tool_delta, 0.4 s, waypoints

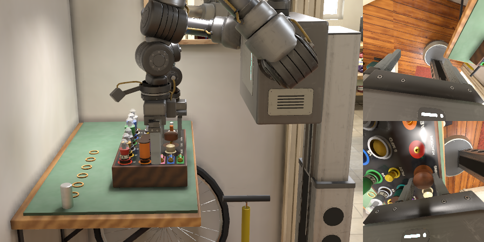R -45 518 1577, 0 100 0, 100 0 1, 47. L -61 370 1023, 0 100 0, -1 0 100, 110. Base. Camera 644, 0 29 96, 100 2 0

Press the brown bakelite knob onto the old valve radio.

R499499507500500499491 L500500500 B500500500
